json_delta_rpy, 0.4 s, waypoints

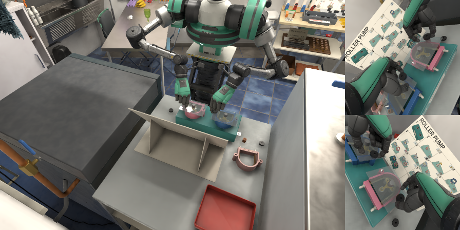R 429 8 125, -1 0 -100, 87 50 -1, 24, tips 13 17 125, 15 69 126, 6 43 73, -10 41 65, -21 39 59. L 406 170 128, 2 0 -100, -88 47 -1, 20, tips 15 -25 124, 14 -76 127, 6 -44 73, -10 -41 65, -22 -40 58. Base. Camera 1126 276 834, -61 -30 -73, -42 91 -2

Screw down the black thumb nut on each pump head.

{"right": {"position": {"x": -29.2, "y": -4.2, "z": 0.3}, "rotation": {"roll": 0.1, "pitch": -0.2, "yaw": 0.0}, "grip": 0.14, "thumb": {"thumb_x": 2.4, "thumb_y": 9.7, "thumb_z": -0.8}, "index": {"index_x": -0.1, "index_y": -0.2, "index_z": 0.0}, "middle": {"middle_x": -0.2, "middle_y": 1.1, "middle_z": 1.2}, "ring": {"ring_x": 0.0, "ring_y": -1.0, "ring_z": 0.9}, "little": {"little_x": 0.3, "little_y": 0.0, "little_z": 0.2}}, "left": {"position": {"x": 20.1, "y": -22.5, "z": -1.5}, "rotation": {"roll": 0.0, "pitch": 0.3, "yaw": -0.1}, "grip": 0.15, "thumb": {"thumb_x": 0.1, "thumb_y": -0.5, "thumb_z": 0.0}, "index": {"index_x": 1.0, "index_y": 9.6, "index_z": -2.0}, "middle": {"middle_x": -0.2, "middle_y": 0.0, "middle_z": 1.1}, "ring": {"ring_x": 0.0, "ring_y": 1.0, "ring_z": 0.7}, "little": {"little_x": 0.1, "little_y": 0.5, "little_z": 0.4}}, "base": {"forward": 0.1, "left": 0.2, "turn_left": 0.0}}
